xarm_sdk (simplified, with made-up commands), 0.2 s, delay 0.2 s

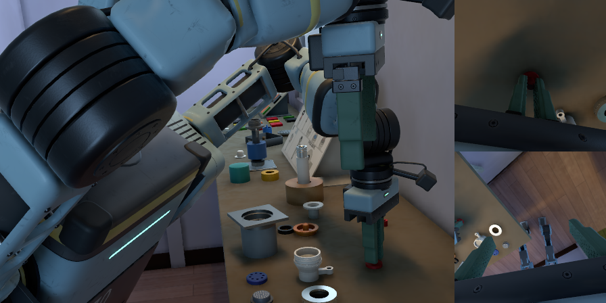R 495 -60 284, 0 0 -100, 0 -100 0, 110. L 472 243 23, -1 0 -100, -32 -95 0, 11. Base. Camera 564 -613 412, -36 91 -22, 93 34 -10
right.set_servo_cartesian([494.8, -60.5, 284.4, -180.0, -0.1, 0.0])
right.set_gripper_position(850)
left.set_servo_cartesian([471.5, 243.3, 23.3, -180.0, 0.4, -18.5])
left.set_gripper_position(88)
base.move(0.0, 0.0, 0.0)

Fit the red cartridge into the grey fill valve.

left.set_servo_cartesian([471.5, 243.3, 33.3, -180.0, 0.4, -18.5])
left.set_gripper_position(54)
base.move(-0.1, 0.2, 0.0)
